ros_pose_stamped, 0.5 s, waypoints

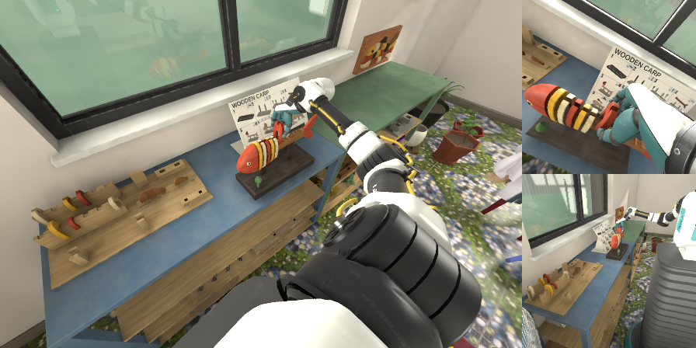R 481 -557 239, 3 23 -97, 100 -9 1, 30, tips 15 15 124, 15 74 125, 6 45 63, -10 43 56, -22 42 51. Base. Head -43 49. Camera 49 -60 740, 48 -44 -76, -68 -73 0
pose: {position: {x: 0.4805, y: -0.5567, z: 0.2385}, orientation: {x: -0.732, y: -0.672, z: -0.087, w: 0.076}}
gripper: {position: 0.0295}
thumb: {thumb_x: 0.0146, thumb_y: 0.0151, thumb_z: 0.1244}
index: {index_x: 0.0148, index_y: 0.0744, index_z: 0.1255}
middle: {middle_x: 0.0064, middle_y: 0.0450, middle_z: 0.0627}
ring: {ring_x: -0.0098, ring_y: 0.0427, ring_z: 0.0559}
little: {little_x: -0.0222, little_y: 0.0416, little_z: 0.0509}
base: {forward: 0.0000, left: 0.0000, turn_left: 0.000}
head: {pan: -0.750, tilt: 0.855}

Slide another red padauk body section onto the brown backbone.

pose: {position: {x: 0.4790, y: -0.5554, z: 0.1945}, orientation: {x: -0.736, y: -0.676, z: -0.026, w: 0.024}}
gripper: {position: 0.0142}
thumb: {thumb_x: 0.0161, thumb_y: 0.0272, thumb_z: 0.1235}
index: {index_x: 0.0162, index_y: 0.0627, index_z: 0.1235}
middle: {middle_x: 0.0065, middle_y: 0.0450, middle_z: 0.0626}
ring: {ring_x: -0.0099, ring_y: 0.0429, ring_z: 0.0558}
little: {little_x: -0.0219, little_y: 0.0416, little_z: 0.0508}
base: {forward: -0.0003, left: -0.0004, turn_left: 0.000}
